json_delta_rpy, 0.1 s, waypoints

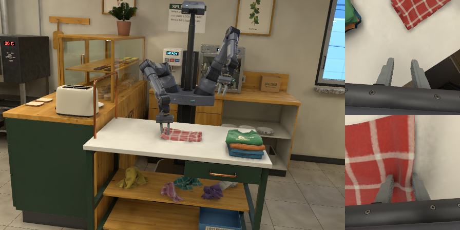R 598 -83 795, 3 10 -99, 4 -99 -10, 33. L 387 268 1051, 34 -25 -91, -59 -81 0, 30. Base. Camera 2503 170 1452, -96 -11 -27, -13 99 6

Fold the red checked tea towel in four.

{"right": {"position": {"x": -0.4, "y": 4.6, "z": -0.9}, "rotation": {"roll": 0.5, "pitch": 0.0, "yaw": 0.2}, "grip": 0.25}, "left": {"position": {"x": 0.3, "y": -0.1, "z": 0.2}}, "base": {"forward": 0.0, "left": -0.2, "turn_left": 0.0}}
